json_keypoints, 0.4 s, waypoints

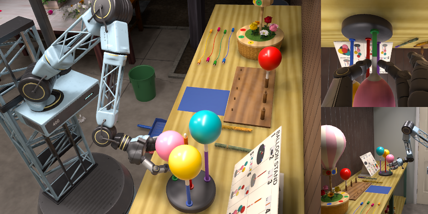R 714 46 929, 86 30 -41, -31 95 4, 16, tips 0 -20 175, 30 98 175, 0 19 178, -30 98 174. Base. Camera 1225 -536 1890, -50 56 -66, 81 58 -12
{"arm": {"points": [610.4, 9.9, 977.8, 719.4, 29.0, 928.0, 708.4, 62.7, 929.4], "thumb": [0.0, -20.0, 174.5], "index": [30.3, 97.9, 174.6], "middle": [0.0, 18.8, 177.6], "ring": [-30.3, 98.4, 174.4]}, "base": [0.0, 0.0, 0.000]}

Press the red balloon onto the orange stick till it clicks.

{"arm": {"points": [580.2, 0.8, 977.9, 694.8, 2.6, 927.5, 672.6, 70.4, 929.9], "thumb": [0.0, -38.2, 175.9], "index": [30.3, 122.6, 158.5], "middle": [0.0, 35.8, 178.6], "ring": [-30.3, 123.1, 158.3]}, "base": [0.1, 0.0, 0.000]}
